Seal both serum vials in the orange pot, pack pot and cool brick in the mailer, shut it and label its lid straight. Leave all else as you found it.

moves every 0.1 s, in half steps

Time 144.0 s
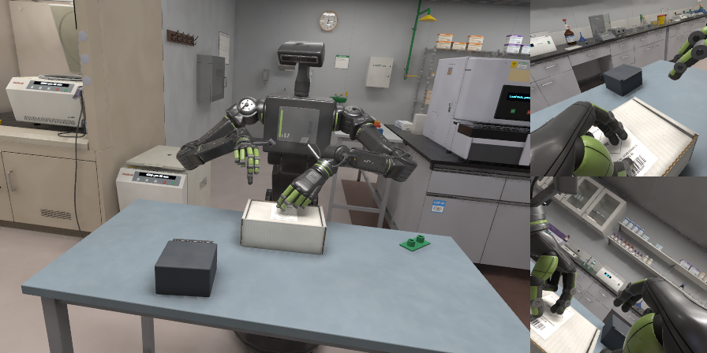C518 R494583494511575434514433427060t515509624i524584626m506584625r490540566l479539560e429596582 L522601481450586510541513590024t516473624i524434625m507433625r490459566l479461560e624577531

R444468498522482504500 L502512504502500499500
R461476498517486502500 Lt499500500m500501500
R474484498512490501500 L501508502
R487492500 L501490502m499502500
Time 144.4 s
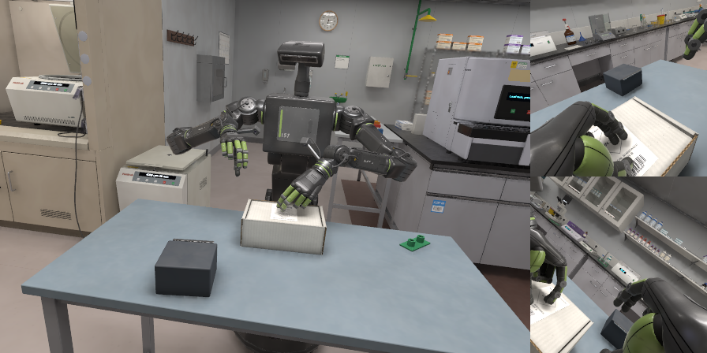C518 R486579494515581444522442422060t515509624i524584626m506584625r490540566l479539560e418582585 L522601481451586510541513590024t516472624i524434625m507433625r490459566l479461560e624577531

L505470504t498508500i500493500m499495500
L519454506t499519500i500482500m499482500
R504498503501500502500 L540454506t500517500m500483500
L566458508
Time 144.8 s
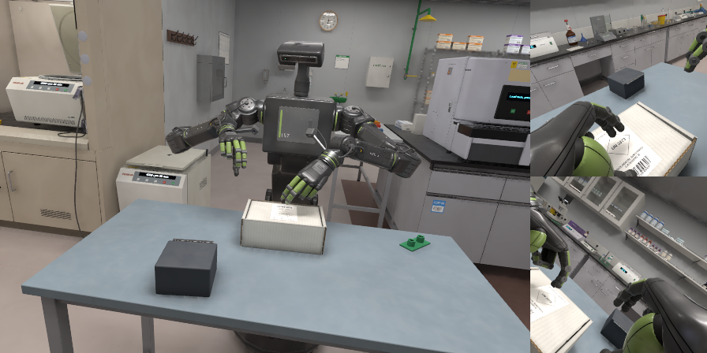C518 R486579494516582445522443421060t515509624i524584626m506584625r490540566l479539560e418581585 L526594482451587511541512590053t514487625i524419625m506419625r490459566l479461560e627573531

L584462510
L592466510
L590468511
L580470510e556474538
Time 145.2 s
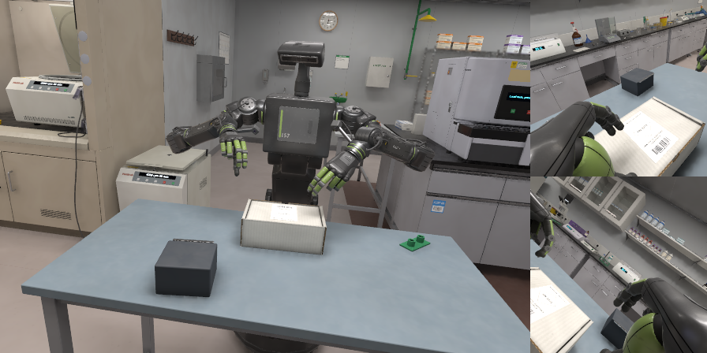C518 R486579494515582445522443421060t515509624i524584626m506584625r490540566l479539560e418581585 L547586483451586511541512590060t515491624i524416625m506416625r490459566l479461560e642569539

L567474507
L551480507
L535486506
L518492504
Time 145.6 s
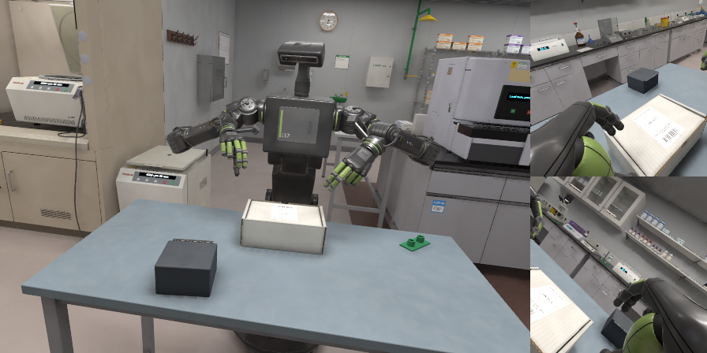C518 R486579494515582445522443421060t515509624i524584626m506584625r490540566l479539560e418581585 L557582484451586511541512590060t515491624i524416625m506416625r490459566l479461560e650565545

hold
hold
hold
hold
R500496504
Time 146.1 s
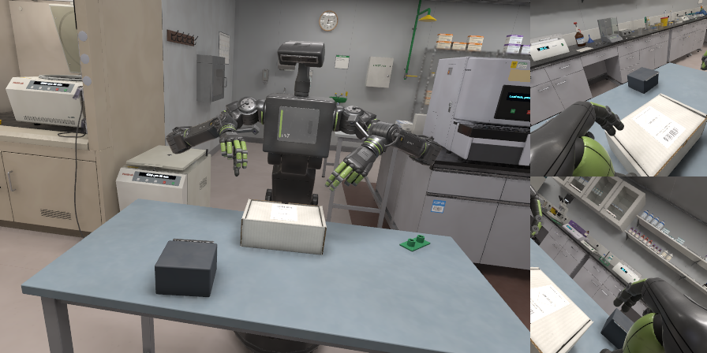C518 R486579494515582445522443421060t515509624i524584626m506584625r490540566l479539560e418581585 L558582484451586511541512590060t515491624i524416625m506416625r490459566l479461560e650565545

R501496506
hold
R501498502
hold
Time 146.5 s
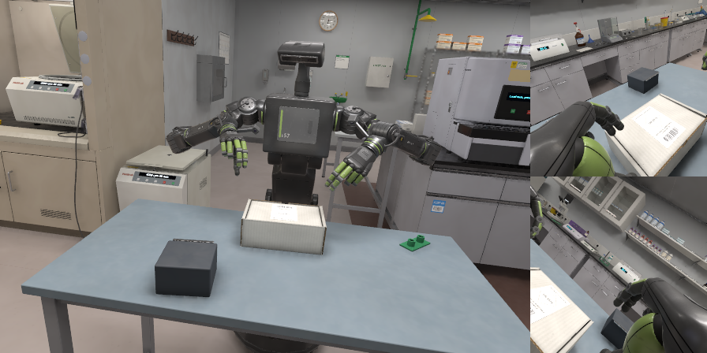C518 R486578495515582445522443421060t515509624i524584626m506584625r490540566l479539560e418581585 L558582484451586511541512590060t515491624i524416625m506416625r490459566l479461560e650565545

hold
hold
hold
hold
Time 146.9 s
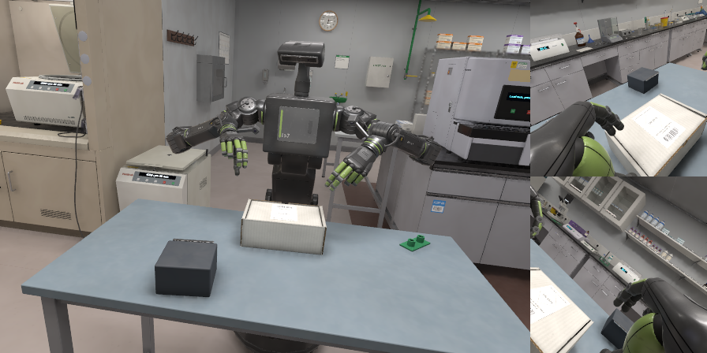C518 R486578495515582445522443421060t515509624i524584626m506584625r490540566l479539560e418581585 L557582484451586511541512590060t515491624i524416625m506416625r490459566l479461560e650565545

hold
hold
hold
hold
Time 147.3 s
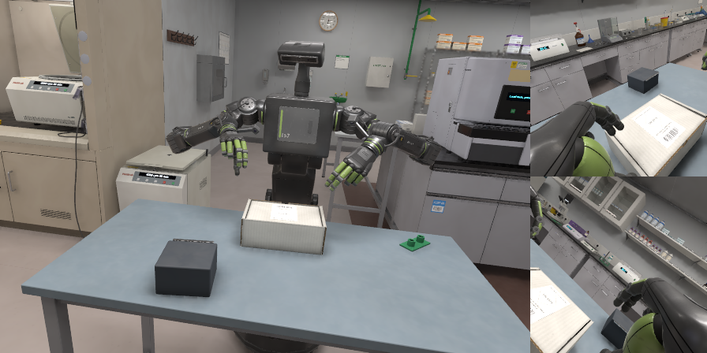C518 R486578495515582445522443421060t515509624i524584626m506584625r490540566l479539560e418581585 L557582484451586511541512590060t515491624i524416625m506416625r490459566l479461560e650565545

done
